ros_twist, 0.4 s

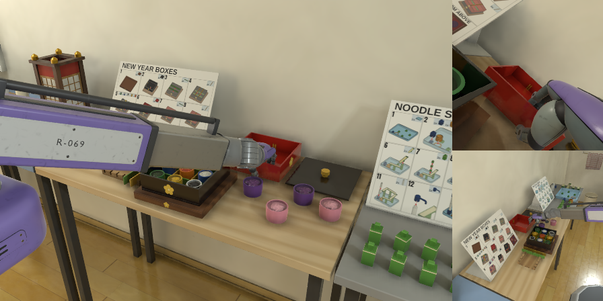R 789 -200 34, 38 4 -92, 91 12 39, 27, tips 15 27 122, 21 68 123, 4 69 123, -12 68 120, -28 70 107. Base. Camera -168 -598 619, 79 42 -45, 47 -88 0

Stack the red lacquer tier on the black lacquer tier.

twist: {linear: {x: 0.000, y: 0.000, z: 0.000}, angular: {x: 0.00, y: 0.00, z: 0.00}}
gripper: {position: 0.016}
thumb: {thumb_x: 0.000, thumb_y: 0.016, thumb_z: 0.000}
index: {index_x: 0.000, index_y: -0.011, index_z: 0.000}
middle: {middle_x: 0.000, middle_y: -0.013, middle_z: 0.000}
ring: {ring_x: 0.000, ring_y: -0.015, ring_z: 0.000}
little: {little_x: 0.000, little_y: -0.015, little_z: 0.000}
cmd_vel: {linear: {x: 0.000, y: 0.000}, angular: {z: 0.000}}
